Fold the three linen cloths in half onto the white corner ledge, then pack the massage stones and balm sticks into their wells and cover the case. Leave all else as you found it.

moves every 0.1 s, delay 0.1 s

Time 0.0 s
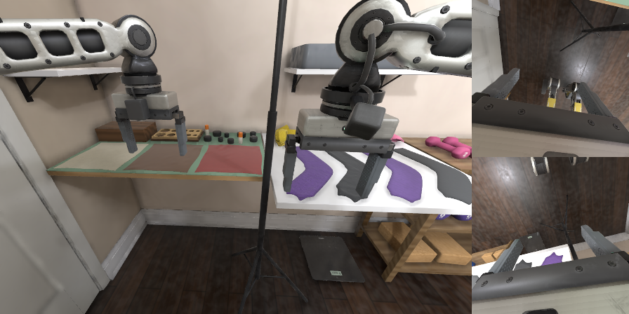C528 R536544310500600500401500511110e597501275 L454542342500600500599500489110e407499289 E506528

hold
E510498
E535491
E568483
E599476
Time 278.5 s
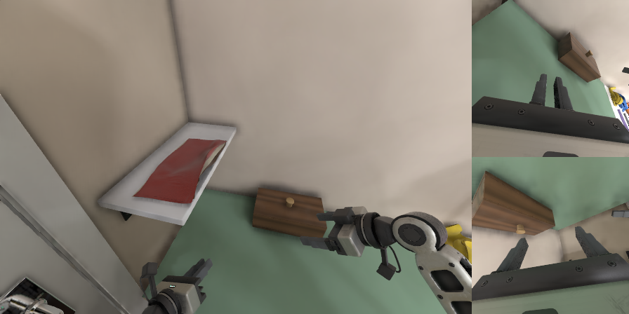C534 R550606324448569550431500428089e595594232 L479628313545537581584451476015e441598198 E500534

done
